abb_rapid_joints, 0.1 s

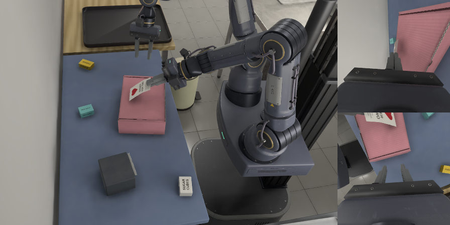R joints -9 22 -9 87 3 67 -79, 499 -191 146, 8 33 -94, 97 -23 0, 39. L joints -59 30 -13 119 -101 43 33, 475 -26 147, 87 -4 -50, -50 3 -87, 0. Torso joints 306. Base. Camera 523 818 926, -10 -66 -74, -99 7 7
T_ROB_R: MoveAbsJ [-8.5,21.6,-9.1,86.7,3.0,67.2,-78.7], vmax, fine, tool0;
T_ROB_R: g_MoveTo 39.0;
T_ROB_L: MoveAbsJ [-58.8,29.8,-13.3,119.3,-100.7,42.7,32.8], vmax, fine, tool0;
T_ROB_L: g_MoveTo 0.1;
Set_torso [306.5];
Set_base [0.0,0.0,0.0];

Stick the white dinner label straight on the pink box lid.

T_ROB_L: MoveAbsJ [-58.5,32.3,-12.9,121.7,-105.4,43.7,39.9], vmax, fine, tool0;
T_ROB_L: g_MoveTo 0.0;
